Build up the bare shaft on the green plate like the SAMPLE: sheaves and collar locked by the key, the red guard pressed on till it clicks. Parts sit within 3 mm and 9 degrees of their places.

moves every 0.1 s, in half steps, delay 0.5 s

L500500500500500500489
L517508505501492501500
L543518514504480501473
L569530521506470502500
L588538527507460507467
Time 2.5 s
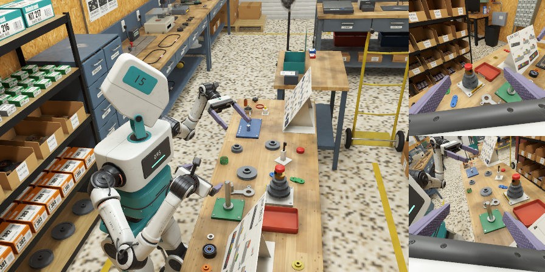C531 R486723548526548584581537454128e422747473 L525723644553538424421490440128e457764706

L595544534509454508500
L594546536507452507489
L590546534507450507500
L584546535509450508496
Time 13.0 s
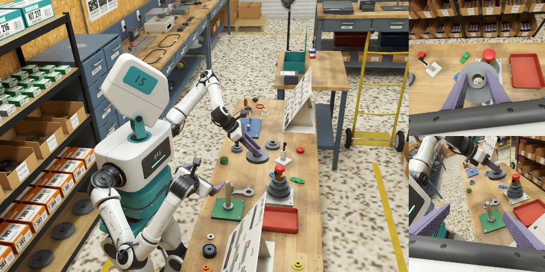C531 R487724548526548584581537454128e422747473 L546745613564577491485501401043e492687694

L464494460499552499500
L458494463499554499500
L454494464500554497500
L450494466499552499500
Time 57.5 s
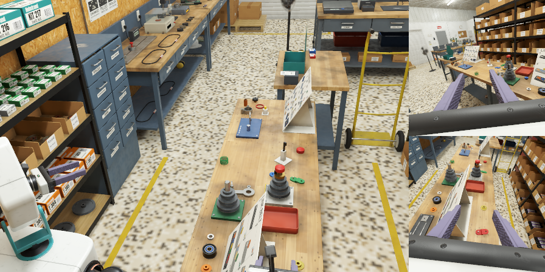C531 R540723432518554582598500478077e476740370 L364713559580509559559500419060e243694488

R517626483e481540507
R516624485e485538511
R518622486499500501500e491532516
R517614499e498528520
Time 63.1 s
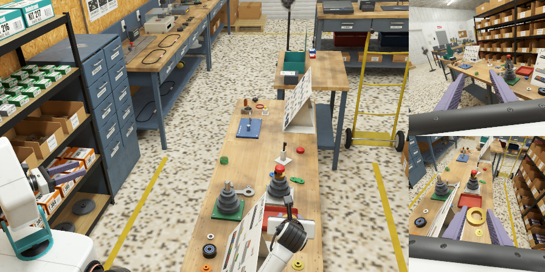C531 R554718484516553583598501480046e495730395 L364713559580509559559500419060e243694488

R447500611
R440500607
R434500602e502460558
R426500598e497458554
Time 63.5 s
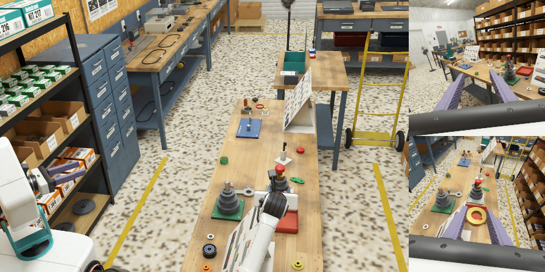C531 R546716513517553583598500479046e499719406 L364713559580509559559500419060e243694488

R425496594e495462560
R424498588
R430500579
R444500560501502501500
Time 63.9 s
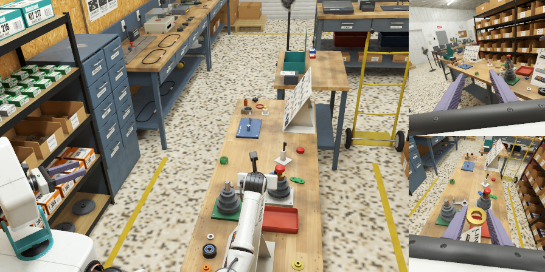C531 R533716537517553583598500479046e501711419 L364713560580509559559500419060e243694488

R460498542
R479498521
hold
hold
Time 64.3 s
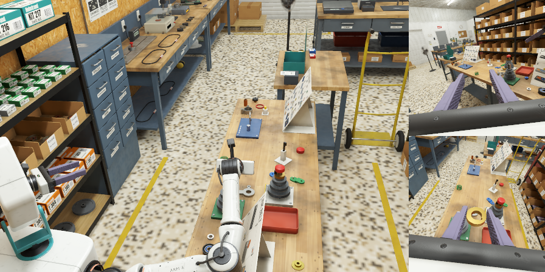C531 R517716558518553583598500479046e499703433 L364713560580509559559500419060e243694488

hold
hold
B502500500
B505500500
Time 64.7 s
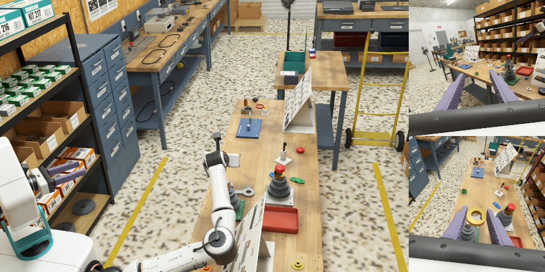C531 R509716566518553583598501478046e497701438 L364714560580509559559500419060e243694488

B508500500
B513500500
B518500500
B522500500
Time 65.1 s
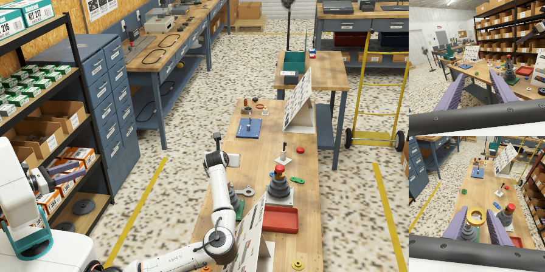C531 R509716566518553583598501478046e498702438 L364713560580509559559500419060e243694488

B526500500
B530500500
B535500500
B539500500
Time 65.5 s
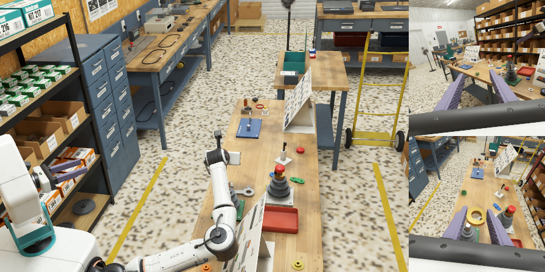C531 R511715571518553583598501478046e499702443 L366713565580509559559500419060e244694494

B542500500
B545500500
B549500500
B553500500
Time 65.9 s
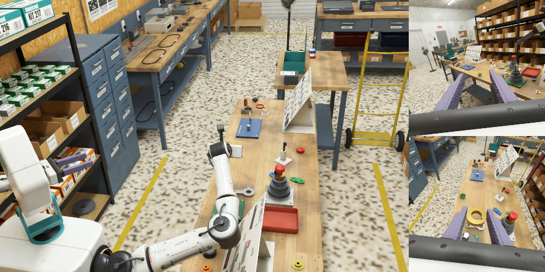C531 R514716584518553583598501478046e502702456 L369713578580509559559500419060e248694507

B556500500
B558500500
B561500500
B563500500
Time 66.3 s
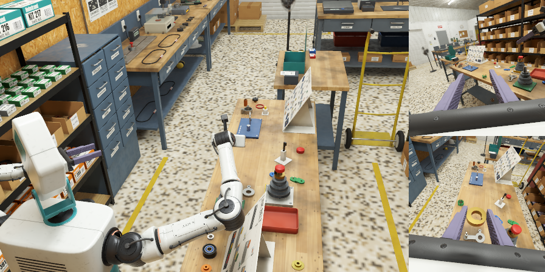C531 R519716603518553583598501478046e507701475 L374713597580509559559500419060e252694526

B566500500
B568500500
B569500500
B570500500
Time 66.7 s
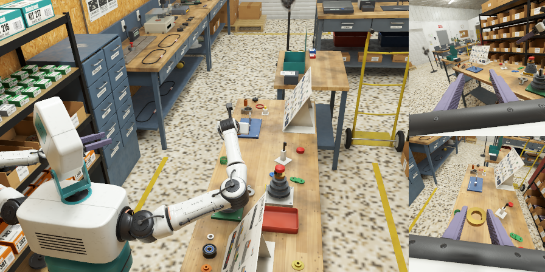C531 R524716625518553583598501478046e511701494 L379713619580509559559500419060e257694544

B572500500
B573500500
B574500500
B574500500
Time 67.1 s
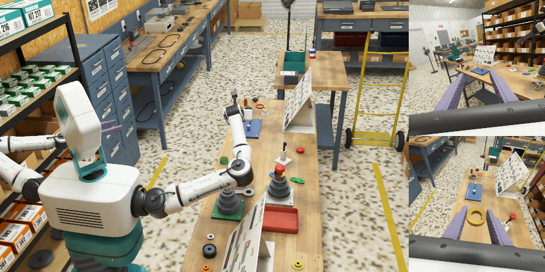C531 R531716654518553583598501478046e518701522 L386713648580509559559500419060e264694573

B574500500
B574500500
B573500500
B573500500
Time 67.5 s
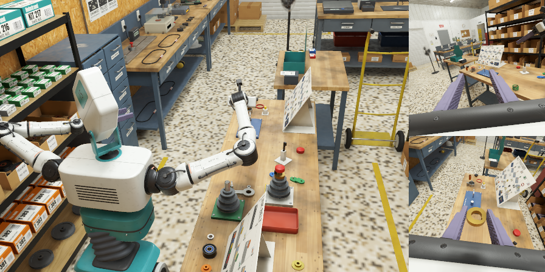C531 R539716689518553583598501478046e528701561 L394713683580509559559500419060e273694612

B572500500
B570500500
B569500499
B567500499
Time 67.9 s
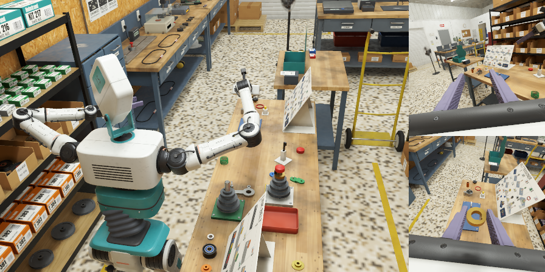C531 R546716717518553583598501478046e533701585 L401713711580509559559500419060e279694636

B565500500
B563500501
B561500500
B558500500
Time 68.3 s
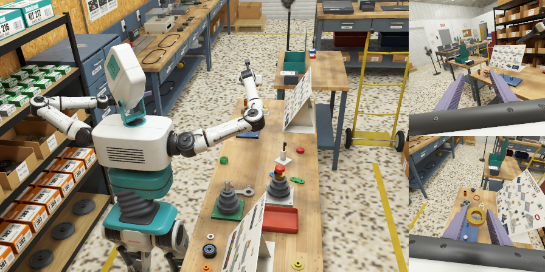C531 R555716751518553583598501478046e543701623 L410713745580509559559500419060e288694674

B555500500
B551500500
B548500500
B545500500
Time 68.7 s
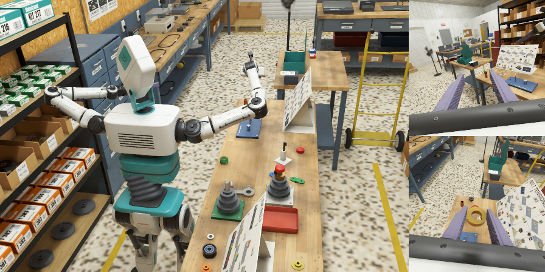C531 R561716779518553583598501478046e549701650 L416714773580509559559500419060e295694701

B541500500
B537500500
B533500500
B529500500
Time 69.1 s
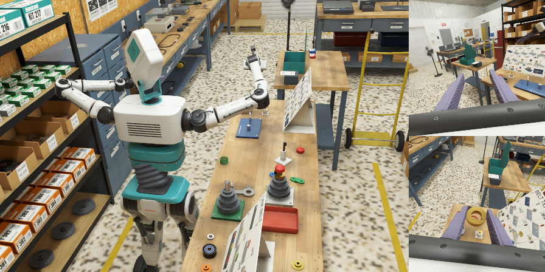C531 R566716799518553583598501478046e554701668 L421714793580509559559500419060e299694719

B525500500
B521500500
B517500500
B512500500
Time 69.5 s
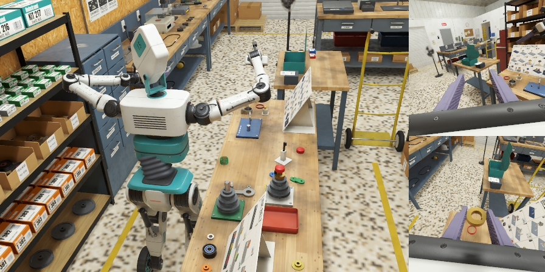C531 R571716817518553583598501478046e559701689 L426714811580509559559500419060e305694740

B508500500
hold
B500500498
B499500494
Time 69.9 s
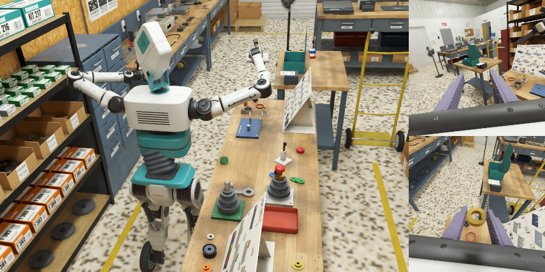C531 R573716826518553583598501478046e561701697 L428714820580509559559500419060e307694748

B500500489
B501500484
B501500479
R501500499 B500500474
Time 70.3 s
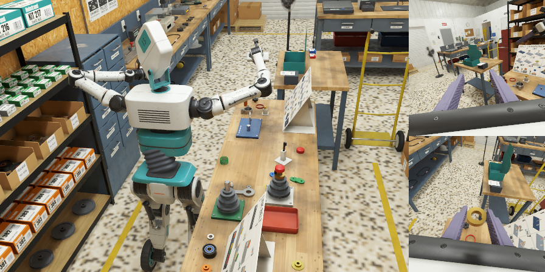C531 R574716828518553583598501478046e562701700 L429714823580509559559500419060e308694752

L501500499 B500500470
B500500466
B500500462
B500500457
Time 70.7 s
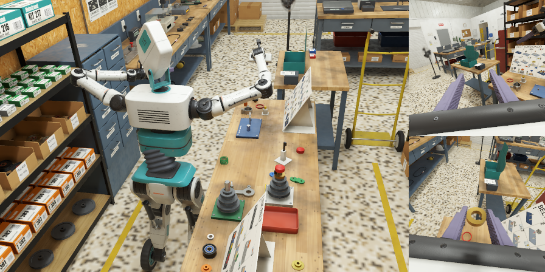C531 R579716823521553582597501475046e562701696 L434714823583509556556500417060e309694755

R500498497 B500500453
B500500449
L501500499 B500500445
B500500442
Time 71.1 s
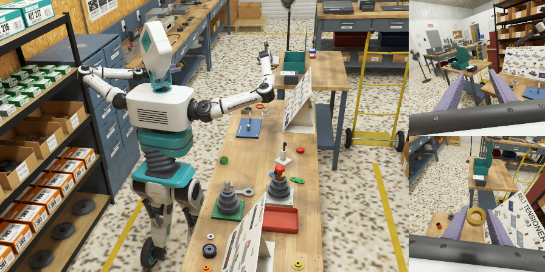C531 R593716804530553579593501464046e562702680 L449714821588509546546500411060e319694769

R501500499 B500500439
L500498500 B500500435
B500500432
B500500429
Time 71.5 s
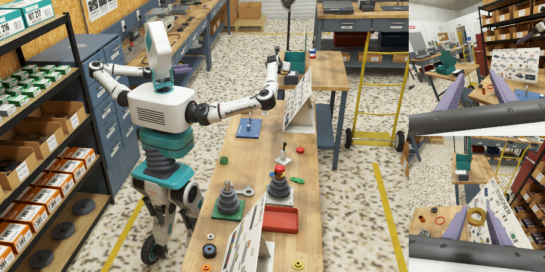C531 R609716777542553574586501450046e559702658 L470714815594509532532500405060e333694785

B500500427
B500500424
R499498499 B500500422
B500500421
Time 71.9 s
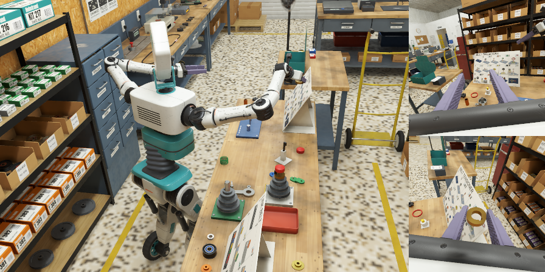C531 R622716744554553565577501436046e553702639 L491713806598509515515500401060e348694797

B500500419
R500500500 B500500417
B500500416
B500500416
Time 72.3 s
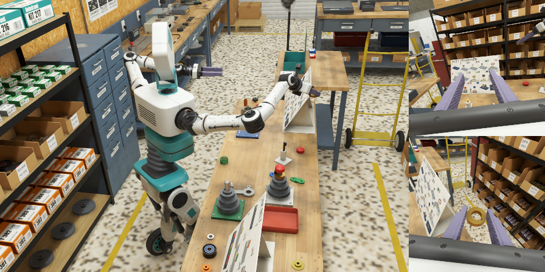C531 R630716691569553549557501418046e534702605 L519713785599509489489500401060e382694815

B500500415
L500500500 B500500415
B500500415
B500500415
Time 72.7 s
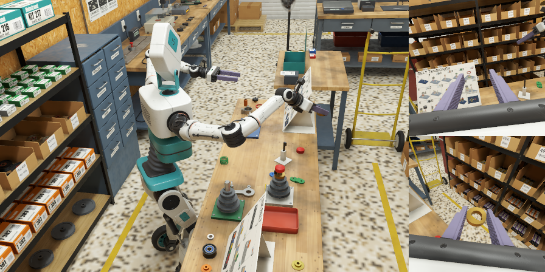C531 R625716646579553533538501407046e517702586 L539713762594509468467500405060e407694821

B500500415
B500500416
B500500418
B500500419
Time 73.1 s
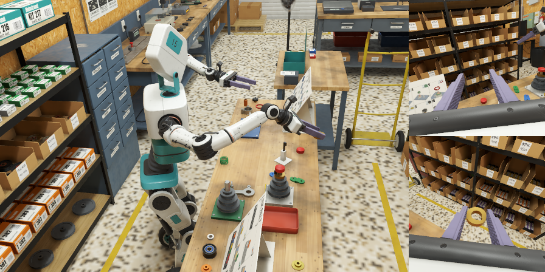C531 R608716596584553511513501401046e487702566 L554714730582509444444500417060e442694822

B500500420
B500500422
L499500501 B500500424
B500500427
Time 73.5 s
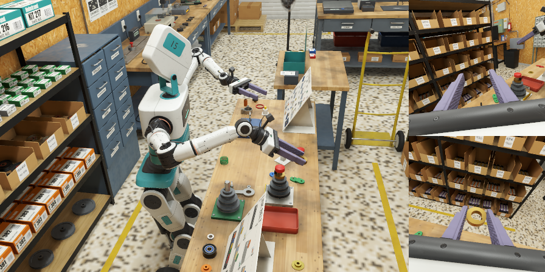C531 R573716547584553486483501401046e445702553 L561713692563509423422500437060e484694809

B500500429
B500500432
B500500435
B500500438
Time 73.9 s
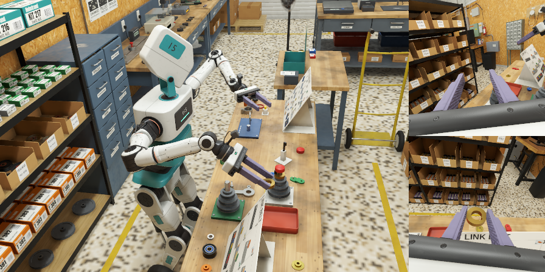C531 R535716516578553466460501408046e412702553 L558714659542509410410500457060e512694792

R501498501 B500500441
B500500445
B500500449
B500500453
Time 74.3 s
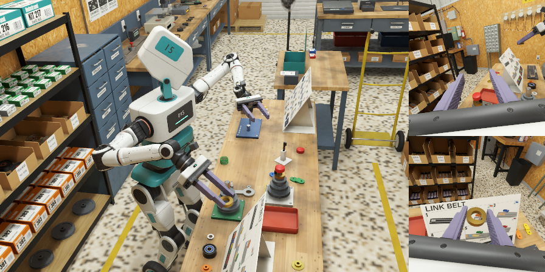C531 R496716497569553451442501419046e383702559 L549713632523509403403500477060e532694772

L500500503 B500500457
R501500501 B500500461
B500500466
B500500470
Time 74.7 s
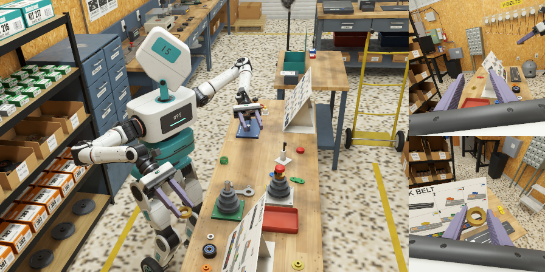C531 R463716488560553440429501430046e362702568 L537714612506509401400500494060e544694752

B500500475
L501500501 B500500479
R503498500 B500500484
B500500488
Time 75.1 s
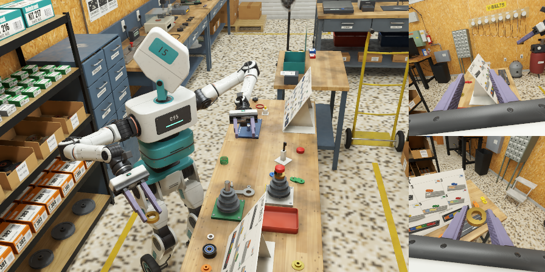C531 R441716485553553433421501438046e351702575 L528713601495509401400500505060e550694741

B500500493
hold
hold
R520506523 L523506513508490500500
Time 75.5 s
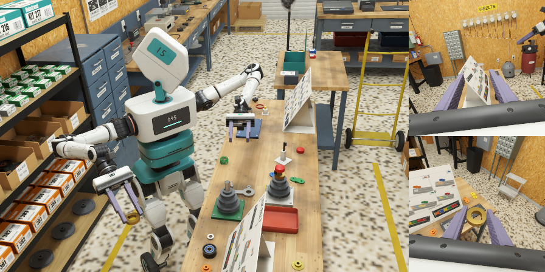C531 R426716485548553430417501444046e342702581 L522714593487509401401500513060e554694731

R542516549 L551512527517480499500
R558522567 L572516540523472499500e453432541
R570526578 L586522547527466500500
R579528586 L594524551530462503500
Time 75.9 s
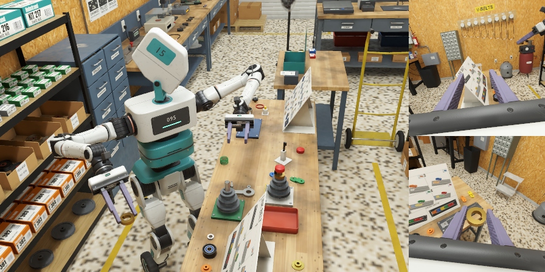C531 R422716485546553429416501446046e340702583 L520713592486509401401500515060e555694728

R580530590e526484489 L592522553530462503500
R582530592e537478485 L573516544524468503500
R582530592e547480480 L553510531516478503500
R582532592501500501500e561480477 L531506517509488502500
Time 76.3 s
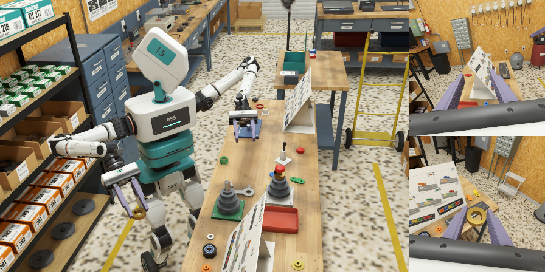C531 R432720496546552428416500446046e339702583 L532717598501522402400500499060e549685734

R583532593e571476477
R582532592e581476478
R580532590e594478482
R582530592e603480487
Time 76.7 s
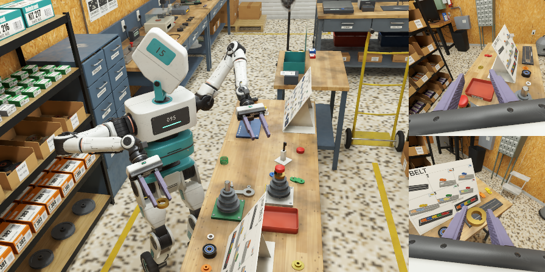C531 R452727518546552428416500446046e347698580 L550721609524540412404500473060e528662737

R582530592e613484493 L500502500
R582530592e618488500
R582530592e622494510
R582530592e624500520
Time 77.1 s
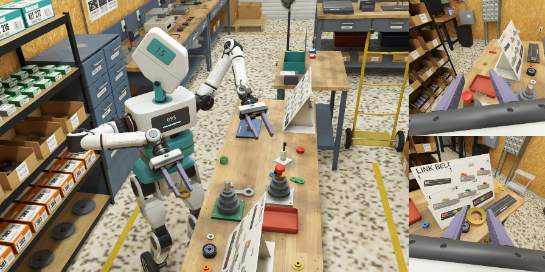C531 R470734539546553428416500446046e366693575 L551721610526542413404500472060e526661736

R579532592e621504530
R577532588
R571534579
R549540557
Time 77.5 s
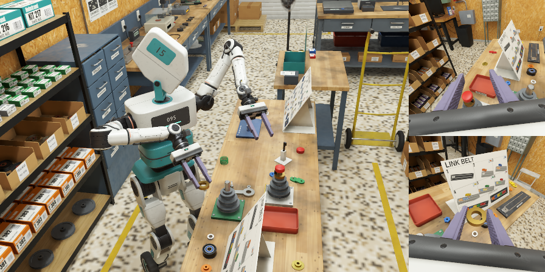C531 R486740556546553429416500446046e385690574 L552721610526542413404500471060e526661736

R524542530
R508526509
R501508501
R500500500
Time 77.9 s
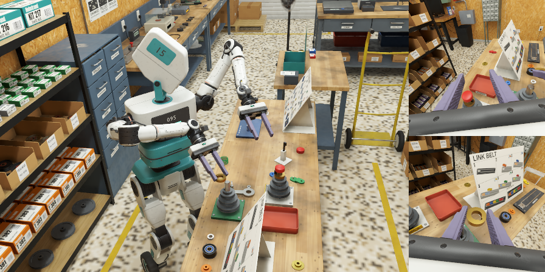C531 R506748578545553428416500446046e417692583 L552721610526542413404500471060e526661736

hold
R500500500
R500502500500502500500
R500504497
